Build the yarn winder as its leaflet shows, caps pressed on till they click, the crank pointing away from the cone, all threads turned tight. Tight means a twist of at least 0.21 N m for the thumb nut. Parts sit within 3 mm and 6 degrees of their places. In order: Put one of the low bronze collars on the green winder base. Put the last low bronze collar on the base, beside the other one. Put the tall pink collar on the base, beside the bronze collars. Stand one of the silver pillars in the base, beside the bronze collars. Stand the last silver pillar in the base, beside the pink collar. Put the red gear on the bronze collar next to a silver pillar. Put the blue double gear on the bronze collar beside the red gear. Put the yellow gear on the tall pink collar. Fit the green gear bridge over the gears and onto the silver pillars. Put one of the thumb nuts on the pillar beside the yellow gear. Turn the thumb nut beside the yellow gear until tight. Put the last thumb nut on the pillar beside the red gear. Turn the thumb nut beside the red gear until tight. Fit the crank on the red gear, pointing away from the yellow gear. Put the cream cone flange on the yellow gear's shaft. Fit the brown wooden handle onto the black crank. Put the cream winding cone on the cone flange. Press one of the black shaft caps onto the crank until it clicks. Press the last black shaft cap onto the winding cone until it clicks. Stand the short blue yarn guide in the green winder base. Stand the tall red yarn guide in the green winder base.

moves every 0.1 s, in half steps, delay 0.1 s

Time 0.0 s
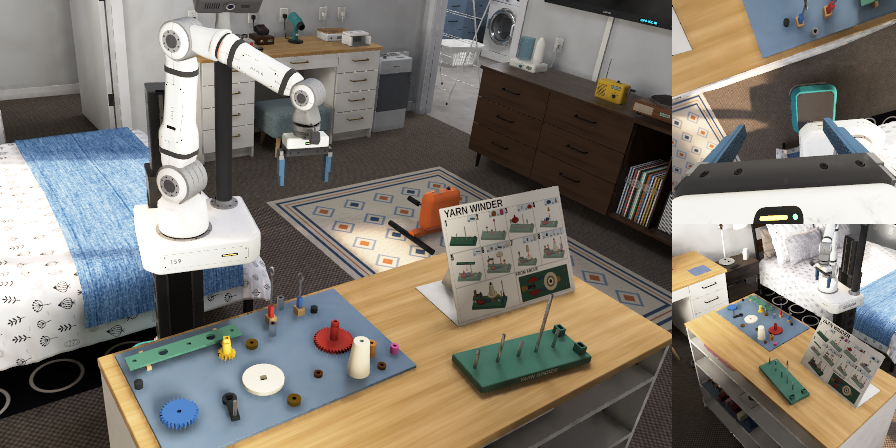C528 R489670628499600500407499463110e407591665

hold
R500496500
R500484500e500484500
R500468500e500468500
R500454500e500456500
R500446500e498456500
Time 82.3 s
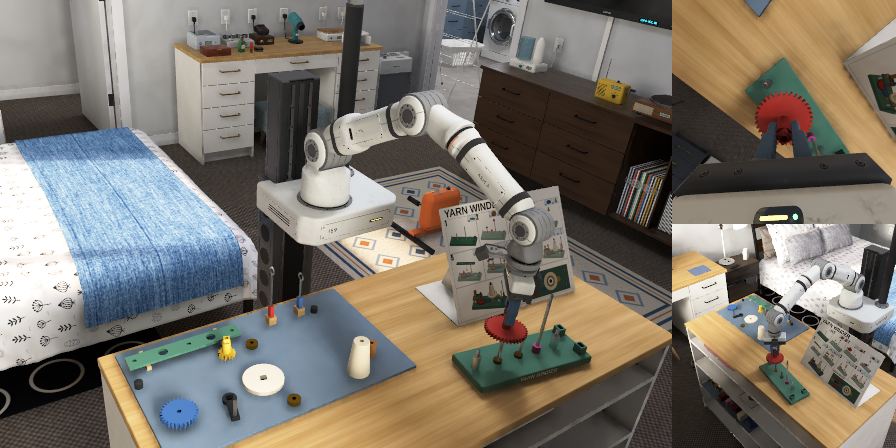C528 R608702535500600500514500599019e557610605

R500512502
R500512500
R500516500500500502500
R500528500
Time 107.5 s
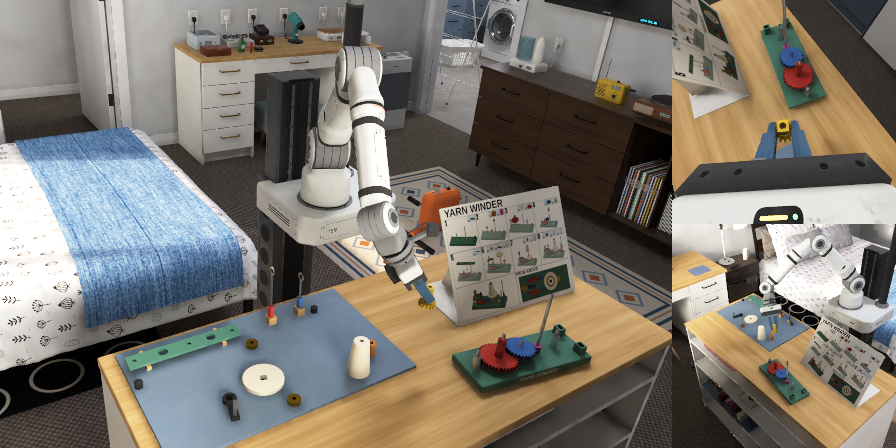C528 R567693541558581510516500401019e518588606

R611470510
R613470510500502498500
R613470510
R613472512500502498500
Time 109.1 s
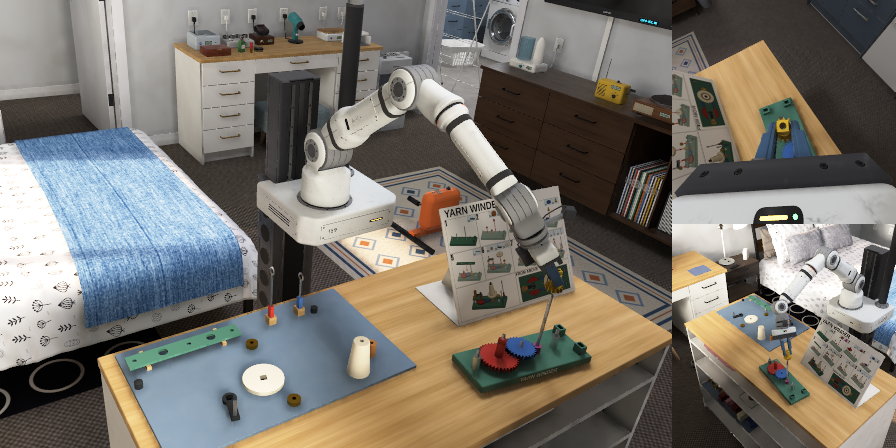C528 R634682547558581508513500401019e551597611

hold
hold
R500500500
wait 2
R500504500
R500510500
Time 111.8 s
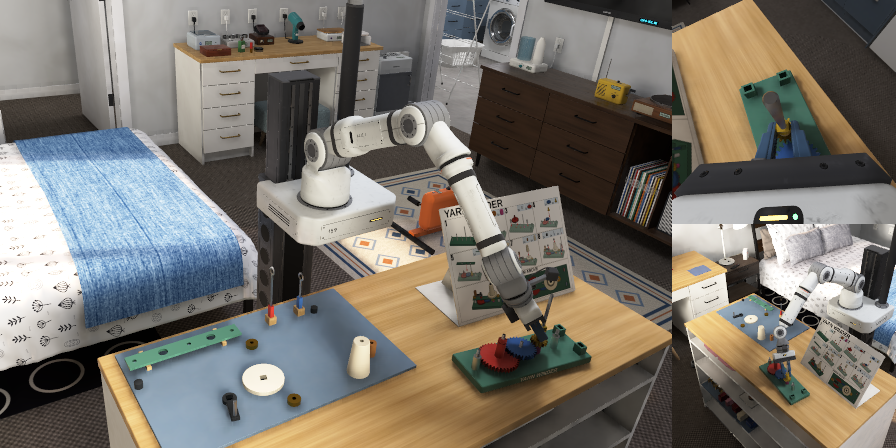C528 R635720547558581507513500401019e558615602

R498512500
R500508500
R500504500
hold
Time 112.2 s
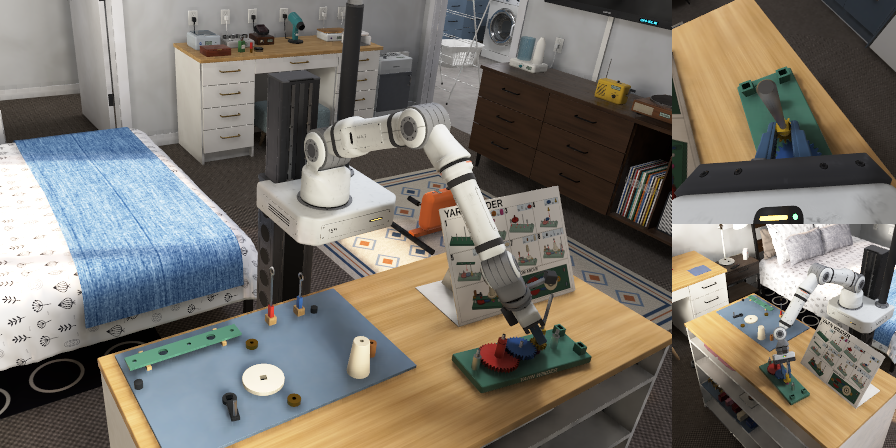C528 R635722547558581507513500401019e558616601

hold
R500504502500498500511
hold
hold
hold
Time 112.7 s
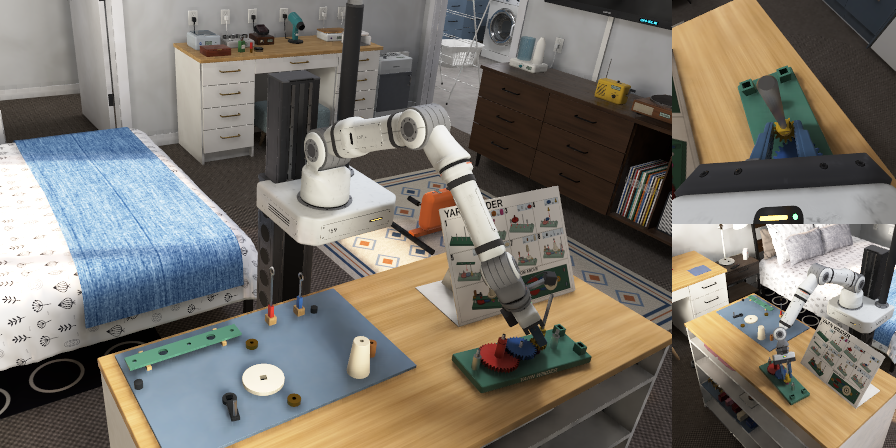C528 R635723547558581508513500401030e559617601

R500490500
R500476500
R500462500
R498454500
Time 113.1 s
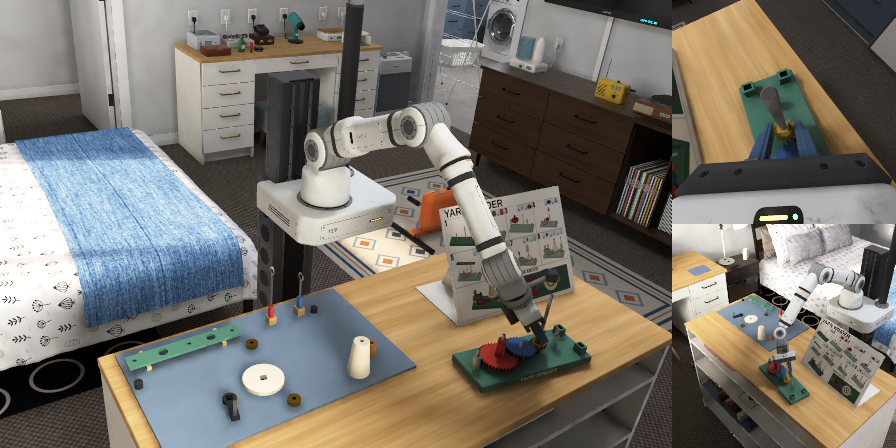C528 R635720547558581508513500401030e558616601

R494452499
R489452498
R469458499500500500504
R439468498498498502500
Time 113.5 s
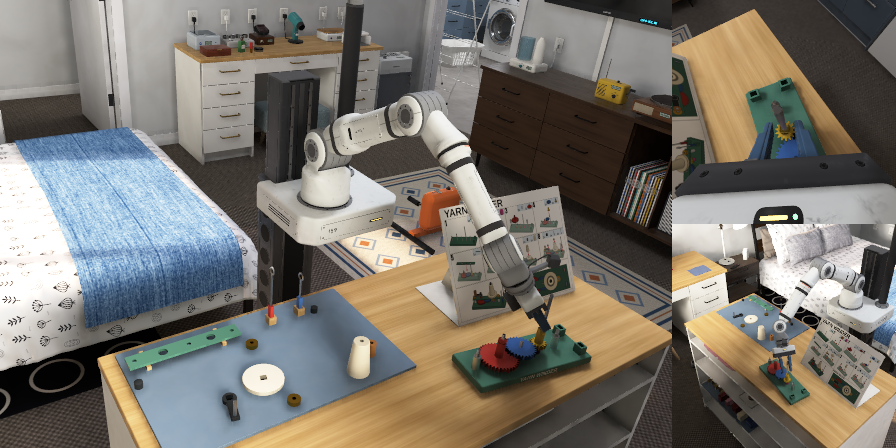C528 R633710547558581508513500401030e556610604

R410478494499498504510
R389484492499496508500
R381490491500494510505
R377492492500490510500
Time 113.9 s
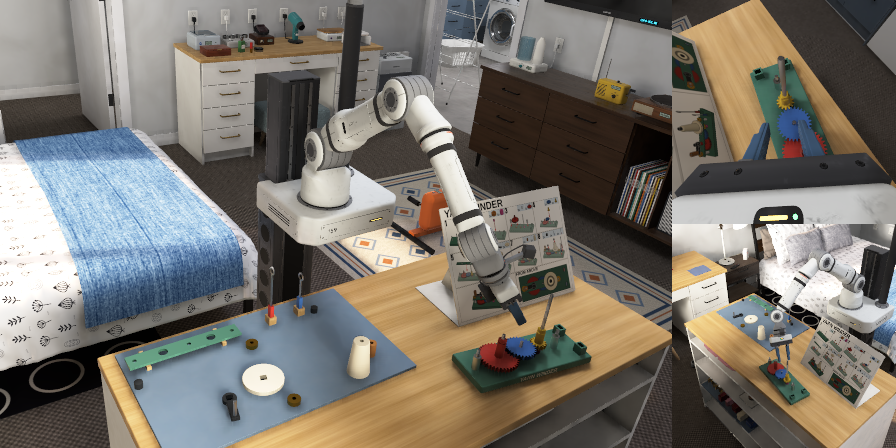C528 R615706546555583508515499401044e547602604

R375492492498490512506
R375492492498490512500
R377492492498492512506
R375494492498492512500
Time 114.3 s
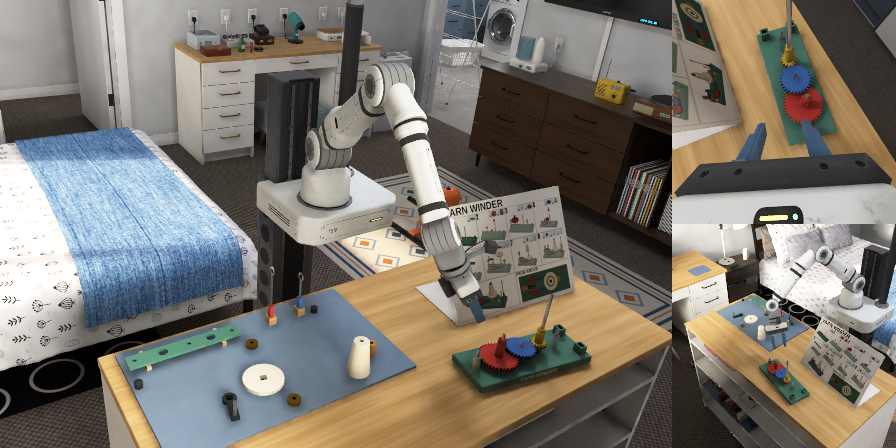C528 R590704544549587510521499402055e536595604

R375494492498490512500
R375494492498490512500
R375496492496490515500
R375500490496492515500
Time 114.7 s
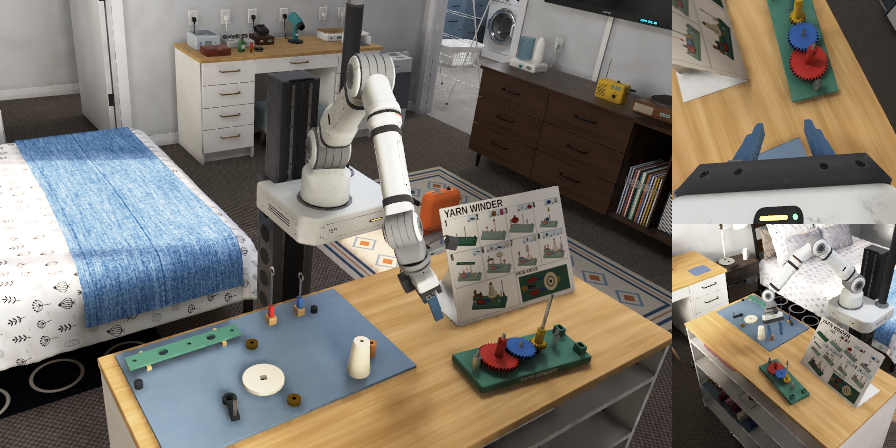C528 R565703543541591511527500404057e525591605

R375500490496492513500
R375502490498492512500
R375502492496490513500
R375504490496490513500
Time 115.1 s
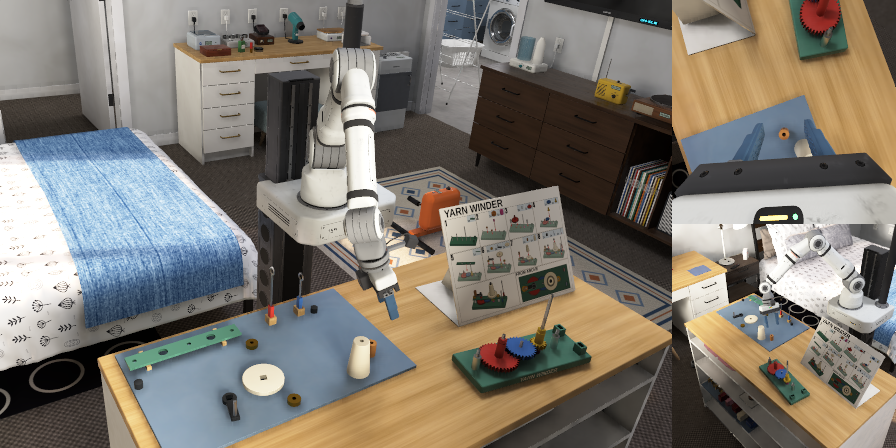C528 R540703541532594511533500406057e515589605

R375506490496490513500
R375508490496492513500
R375508492496492513500
R375510492494492511500
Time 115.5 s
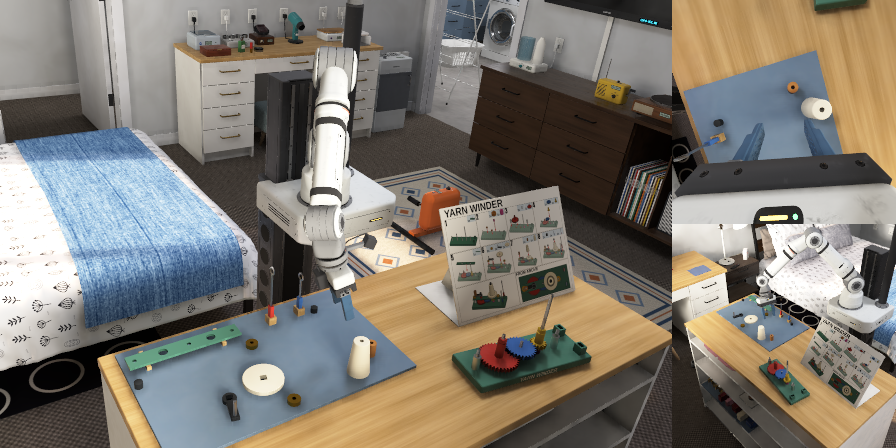C528 R515705539524597510539500408057e505588604

R375512490494490511500
R377516490496490513500
R377516490496492513500
R377518490494492513500
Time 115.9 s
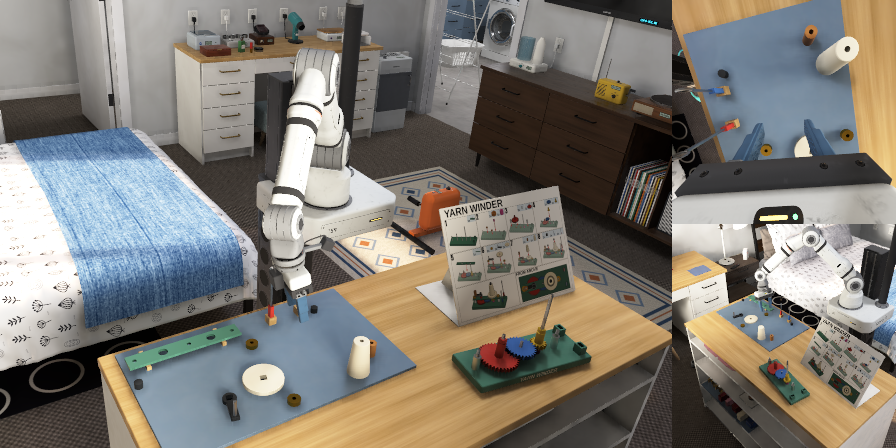C528 R490707537516598508545500411057e494590603

R377518490494492511500
R377520490494492511500
R377520490494492511500
R377520492494490511500
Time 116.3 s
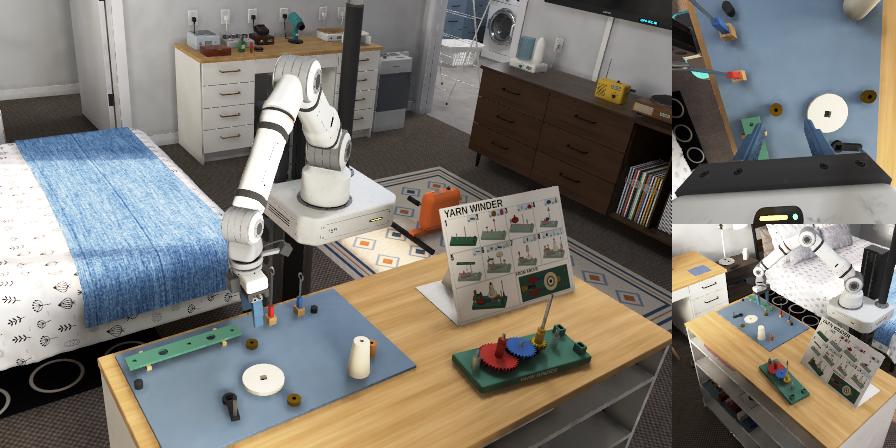C528 R465711535509599505550500413057e484594602

R379518489494492511500
R379520489494494511500
R389524492495494509500
R408530493
